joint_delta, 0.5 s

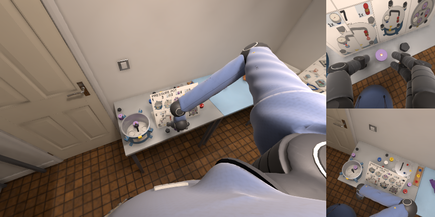R joints 84 43 -130 128 -64 -58 -73, 569 -295 91, 46 -19 -87, -40 -92 -1, 58, tips 0 -41 176, 15 39 178, -15 39 178. Torso joints 879. Base. Head -19 50. Camera 129 -32 910, 60 -20 -77, -33 -95 0

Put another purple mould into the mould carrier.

R415540566440585480348501t500500500i500500500m500500500 B500500500 E500500
